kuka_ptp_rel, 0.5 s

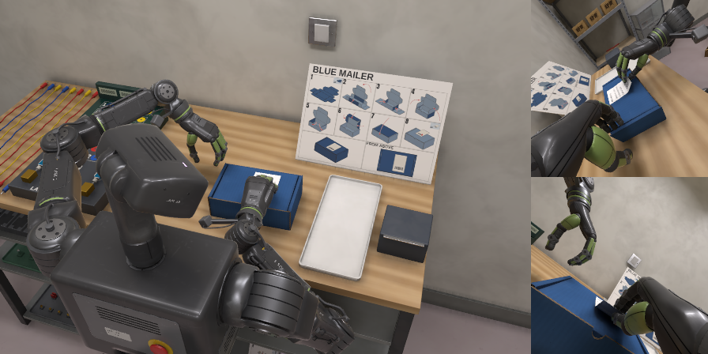R joints 24 19 -53 128 -35 -73 53, 485 -38 950, 74 5 -67, 67 6 74, 0, tips 15 41 124, 21 53 125, 4 54 126, -12 54 121, -27 50 109. L joints 90 37 -84 70 121 -75 -53, 544 141 970, -8 -3 -100, -9 100 -2, 43, tips 15 -18 124, 21 -76 125, 4 -76 125, -13 -76 121, -28 -78 109. Torso joints 376. Base. Camera -419 -379 1868, 70 25 -67, 31 -95 -3

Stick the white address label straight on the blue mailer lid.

L: PTP_REL {A1 1.05, A2 -8.21, A3 -2.09, A4 -2.16, A5 -0.65, A6 4.26, A7 4.77}
L: GRIP(43.1)
